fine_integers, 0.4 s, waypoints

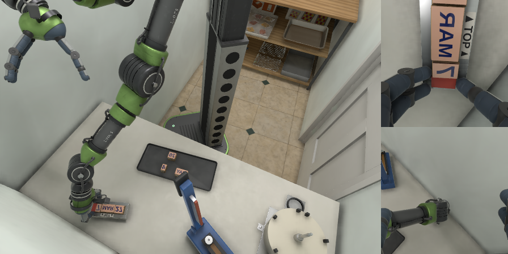R 472 392 542, 6 81 -58, 94 15 31, 126, tips 0 -75 146, 12 74 147, -12 74 147. L 546 569 49, 9 -4 -100, 32 95 -1, 30, tips 0 23 145, 12 -24 146, -12 -24 146. Base. Camera 231 835 896, -12 -54 -83, -98 21 1
47233,39232,54206,-14290,-19775,-10664,12610,0,-7484,14559,1152,7363,14674,-1152,7363,14674,54575,56854,4894,4926,30080,-421,2971,0,2285,14545,1151,-2407,14640,-1151,-2383,14650,0,0,0

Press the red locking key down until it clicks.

47213,39213,54220,-14290,-19775,-10666,12610,0,-7483,14560,1152,7361,14675,-1152,7361,14675,54277,55891,6655,4889,30240,1187,3704,0,2808,14551,1151,-2607,14641,-1152,-2683,14650,3,-1,-3
